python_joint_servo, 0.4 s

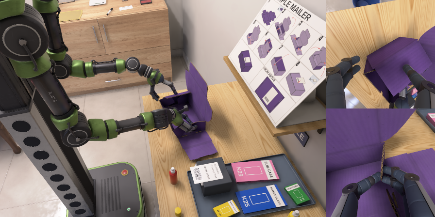R joints -14 -4 80 51 -34 58, 573 -79 37, 72 -6 -69, -7 -100 0, 0, tips 0 -5 141, 12 12 145, -12 9 144. L joints -3 -17 104 43 -31 133, 485 131 86, 37 -22 -91, 83 -37 42, 96, tips 0 59 145, 12 -53 147, -12 -53 147. Torso joints 741. Base. Camera 328 -877 945, 10 72 -68, 98 -20 -8
right.servo_j([-0.248, -0.062, 1.400, 0.888, -0.592, 1.017])
right.gripper.move(0.000)
right.move_thumb(0.000, -0.005, 0.141)
right.move_index(0.012, 0.012, 0.145)
right.move_middle(-0.012, 0.009, 0.144)
left.servo_j([-0.059, -0.296, 1.812, 0.758, -0.544, 2.330])
left.gripper.move(0.096)
left.move_thumb(0.000, 0.059, 0.145)
left.move_index(0.012, -0.053, 0.147)
left.move_middle(-0.012, -0.053, 0.147)
torso.move(0.741)
base.move(0.000, 0.000, 0.000)

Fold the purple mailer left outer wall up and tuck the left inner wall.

right.servo_j([-0.246, -0.057, 1.370, 0.912, -0.596, 0.996])
right.move_thumb(0.000, 0.010, 0.132)
right.move_index(0.012, -0.007, 0.137)
right.move_middle(-0.012, -0.007, 0.137)
left.servo_j([-0.160, -0.319, 1.807, 0.461, -0.360, 2.724])
left.gripper.move(0.087)
left.move_thumb(0.000, 0.055, 0.146)
left.move_index(0.012, -0.049, 0.147)
left.move_middle(-0.012, -0.049, 0.147)
torso.move(0.740)
